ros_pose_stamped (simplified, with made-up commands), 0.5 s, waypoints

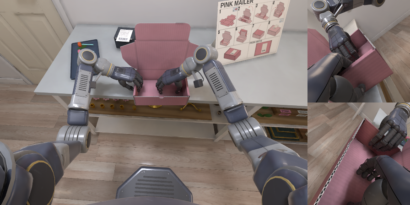R 511 -48 18, 1 0 -100, 0 100 0, 61, tips 14 9 124, 21 85 125, 4 85 125, -13 86 122, -28 88 109. L 507 111 29, 0 -35 -94, 0 94 -35, 4, tips 16 -40 121, 21 -58 124, 4 -59 124, -12 -60 120, -27 -61 109. Base. Camera 102 4 564, 53 3 -85, 5 -100 0
right_pose: {position: {x: 0.5115, y: -0.0481, z: 0.0176}, orientation: {x: -0.002, y: 1.000, z: -0.002, w: 0.005}}
right_gripper: {position: 0.0607}
right_thumb: {thumb_x: 0.0139, thumb_y: 0.0092, thumb_z: 0.1243}
right_index: {index_x: 0.0212, index_y: 0.0849, index_z: 0.1250}
right_middle: {middle_x: 0.0041, middle_y: 0.0850, middle_z: 0.1248}
right_ring: {ring_x: -0.0128, ring_y: 0.0856, ring_z: 0.1217}
right_little: {little_x: -0.0276, little_y: 0.0880, little_z: 0.1091}
left_pose: {position: {x: 0.5074, y: 0.1112, z: 0.0287}, orientation: {x: -0.001, y: -0.984, z: 0.176, w: 0.000}}
left_gripper: {position: 0.0036}
left_thumb: {thumb_x: 0.0164, thumb_y: -0.0399, thumb_z: 0.1206}
left_index: {index_x: 0.0213, index_y: -0.0584, index_z: 0.1242}
left_middle: {middle_x: 0.0043, middle_y: -0.0585, middle_z: 0.1235}
left_ring: {ring_x: -0.0119, ring_y: -0.0604, ring_z: 0.1202}
left_little: {little_x: -0.0270, little_y: -0.0613, little_z: 0.1088}
base: {forward: 0.0000, left: 0.0000, turn_left: 0.000}

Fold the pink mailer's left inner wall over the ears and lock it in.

right_pose: {position: {x: 0.5106, y: -0.0483, z: 0.0157}, orientation: {x: -0.002, y: 1.000, z: -0.001, w: 0.003}}
right_gripper: {position: 0.0633}
right_thumb: {thumb_x: 0.0152, thumb_y: 0.0084, thumb_z: 0.1243}
right_index: {index_x: 0.0211, index_y: 0.0858, index_z: 0.1260}
right_middle: {middle_x: 0.0041, middle_y: 0.0860, middle_z: 0.1257}
right_ring: {ring_x: -0.0127, ring_y: 0.0857, ring_z: 0.1217}
right_little: {little_x: -0.0275, little_y: 0.0872, little_z: 0.1092}
left_pose: {position: {x: 0.5075, y: 0.1075, z: 0.0215}, orientation: {x: 0.002, y: -0.999, z: 0.038, w: -0.002}}
left_gripper: {position: 0.0000}
left_thumb: {thumb_x: 0.0189, thumb_y: -0.0630, thumb_z: 0.1094}
left_index: {index_x: 0.0200, index_y: -0.0438, index_z: 0.1187}
left_middle: {middle_x: 0.0044, middle_y: -0.0543, middle_z: 0.1210}
left_ring: {ring_x: -0.0120, ring_y: -0.0602, ring_z: 0.1202}
left_little: {little_x: -0.0272, little_y: -0.0569, little_z: 0.1077}
base: {forward: 0.0000, left: 0.0001, turn_left: 0.000}
